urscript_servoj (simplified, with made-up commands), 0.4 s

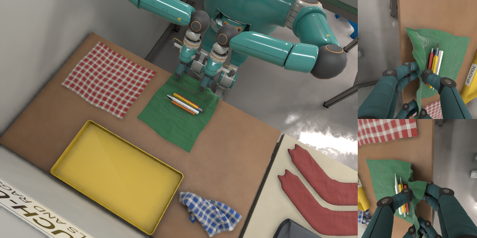R joints 126 59 -76 126 80 -90 -84, 480 -72 856, 39 -1 -92, -92 1 -39, 0, tips 0 -7 143, 12 3 144, -12 4 144. L joints 143 52 -94 122 -96 77 101, 482 34 856, 40 0 -91, 91 -1 40, 0, tips 0 6 144, 12 -2 145, -12 -3 146. Torso joints 311. Base. Camera 912 98 1669, -31 -10 -95, -49 87 7
right: servoj([2.2003, 1.0259, -1.3272, 2.1965, 1.3891, -1.5622, -1.4616])
right: rq_move(255)
right: set_thumb([0.000, -0.007, 0.143])
right: set_index([0.012, 0.003, 0.144])
right: set_middle([-0.012, 0.004, 0.144])
left: servoj([2.4878, 0.9156, -1.6478, 2.1300, -1.6838, 1.3382, 1.7618])
left: rq_move(255)
left: set_thumb([0.000, 0.006, 0.144])
left: set_index([0.012, -0.002, 0.145])
left: set_middle([-0.012, -0.003, 0.146])
set_torso([0.311])
set_base([0.000, 0.000, 0.0000])

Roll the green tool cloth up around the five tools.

right: servoj([2.2089, 1.0119, -1.2920, 1.9985, 1.5548, -1.5740, -1.6474])
right: set_thumb([0.000, 0.012, 0.132])
right: set_index([0.012, -0.010, 0.137])
right: set_middle([-0.012, -0.010, 0.137])
left: servoj([2.4888, 0.9146, -1.6265, 1.9356, -1.4796, 1.3463, 1.5268])
left: set_thumb([0.000, -0.014, 0.132])
left: set_index([0.012, 0.013, 0.137])
left: set_middle([-0.012, 0.014, 0.136])
set_torso([0.310])
